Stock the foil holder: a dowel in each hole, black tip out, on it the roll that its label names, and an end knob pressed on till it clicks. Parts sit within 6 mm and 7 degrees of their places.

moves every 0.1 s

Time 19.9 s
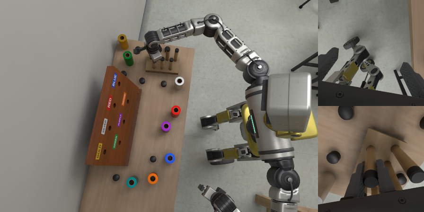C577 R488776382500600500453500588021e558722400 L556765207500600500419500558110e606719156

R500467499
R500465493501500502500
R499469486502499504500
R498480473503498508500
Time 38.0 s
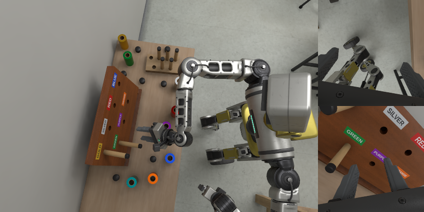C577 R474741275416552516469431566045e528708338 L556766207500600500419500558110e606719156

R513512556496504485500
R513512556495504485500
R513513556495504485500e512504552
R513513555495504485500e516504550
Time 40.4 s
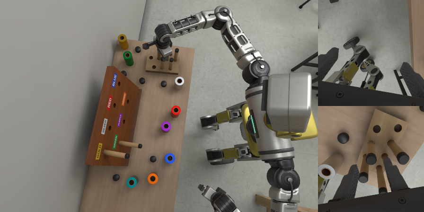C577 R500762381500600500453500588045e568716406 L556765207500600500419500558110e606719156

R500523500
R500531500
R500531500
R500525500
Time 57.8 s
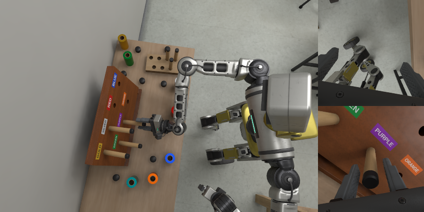C577 R468769291406531515483421559042e528728350 L556765207500600500419500558110e606719156

R507498498
R515496497
R526492498500500499500
R533489501500500497503
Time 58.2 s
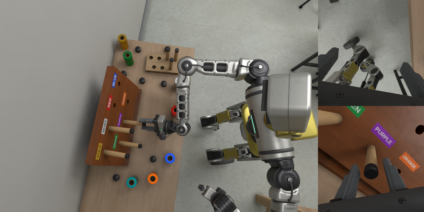C577 R475768290406531515483421559042e529728351 L556765207500600500419500558110e606719156

R532490511499500494500
R527494524498500490500
R521497536498500486500e510488541
R516499544498500483500e516485550
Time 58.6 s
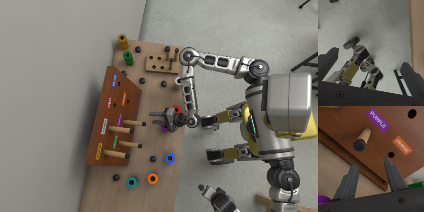C577 R487764300411545513472425560045e531725363 L556765207500600500419500558110e606719156

R514500546498499481500e522485552
R514500547497499481500e528486552
R514500547497500481500
R514499546498500482500
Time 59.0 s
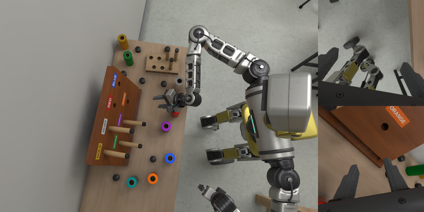C577 R493764320428568510451439562045e543719385 L556765207500600500419500558110e606719156

R515499546498499482500
R515499546498499481500
R515499547498500481500
R515499546497500482500
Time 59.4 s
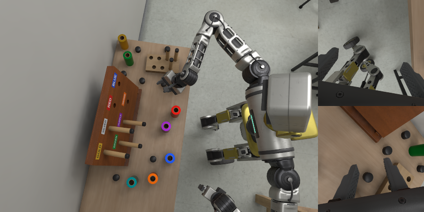C577 R500764340449586507436456563045e559716401 L556765207500600500419500558110e606719156

R516498546497499482500
R516498546498499481500
R516498546498499481500
R516497546498499482500
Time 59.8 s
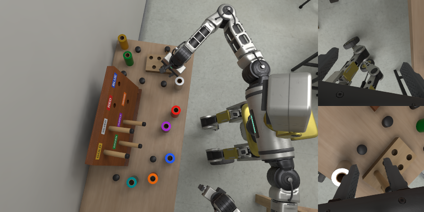C577 R506763361474597503426479564045e573716408 L556765207500600500419500558110e606719156

R515497543498499483500
R514498539499500484500
R510498529499500488500
R506499518499500492500
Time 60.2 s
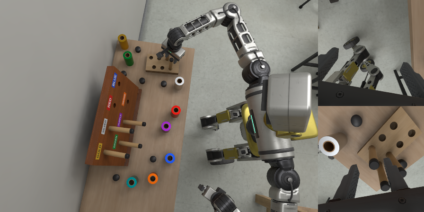C577 R512762377497600500423498564045e577716410 L556765207500600500419500558110e606719156

R503499508
hold
R500500500
hold
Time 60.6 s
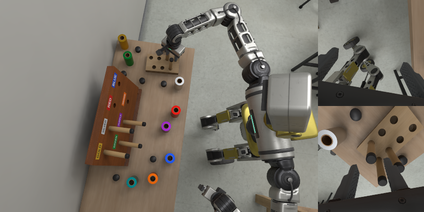C577 R513761379500600499423500564045e578716410 L556765207500600500419500558110e606719156

R500502500
R500506500
R500513500
R500523500
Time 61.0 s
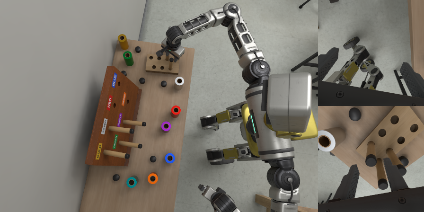C577 R513766379500600500423500564045e578717410 L556765207500600500419500558110e606719156

R500531500
R500530500
R500525500
R500517500
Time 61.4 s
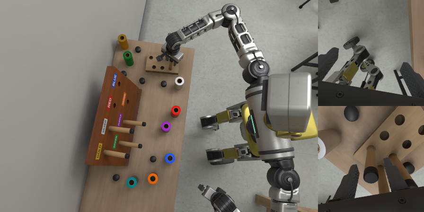C577 R513778379500600500423500564045e578718410 L556765207500600500419500558110e606719156

R500509500
hold
R500501500
R500500500500500500465
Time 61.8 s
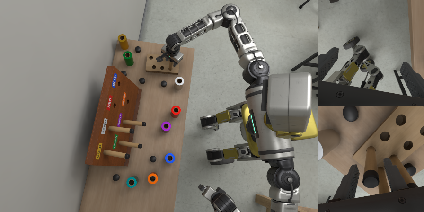C577 R513779379500600500423500564045e578719410 L556765207500600500419500558110e606719156

R500500500
hold
hold
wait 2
R500494500
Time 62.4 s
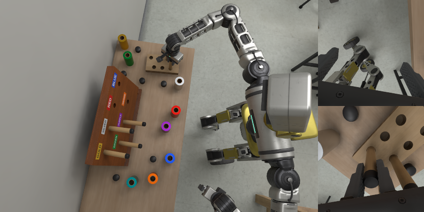C577 R513779379500600500423500564021e578719410 L556765207500600500419500558110e606719156

R500487500
R500476500
R500467499
R498464496501499502500e497491499 Le500500499
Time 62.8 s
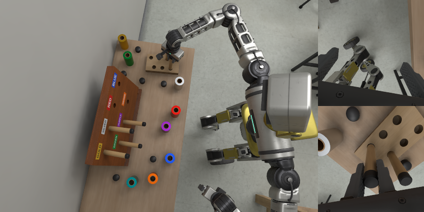C577 R513769379500600500423500564021e578718410 L556765207500600500419500558110e606719156

R495466491502498504500
R490473482503498508500
R486482473504497512500
R483487467505497515500
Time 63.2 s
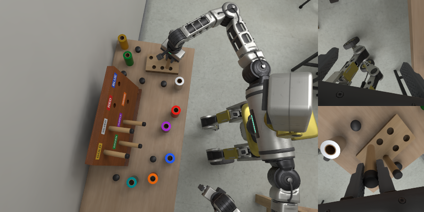C577 R509758372488599504421488561021e575715409 L556765207500600500419500558110e606719156

R482489464505496517500
R482489463505496517500
R482490463506496517500e479493489
R481489463506495517500
